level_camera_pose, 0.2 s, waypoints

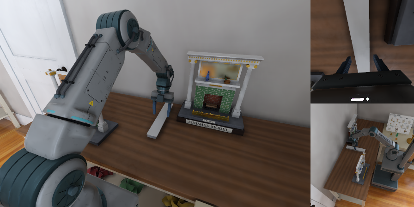R 26 466 662, -7 98 -20, 94 -1 -34, 68. Base. Camera 525, -1 52 85, 100 2 0
R507617416493598480594499466068 B500500500

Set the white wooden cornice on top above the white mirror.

R507622418493598481594499466068
